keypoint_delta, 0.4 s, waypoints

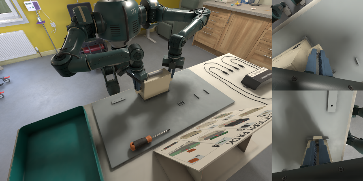R -10 467 498, 0 100 -1, -65 1 76, 8. L 191 468 598, 1 100 0, 95 -1 -31, 8. Base. Camera 571, -2 70 71, 100 3 0

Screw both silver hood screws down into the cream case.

R501500500510499490490500512 L500498500509499497490499503 B500501500
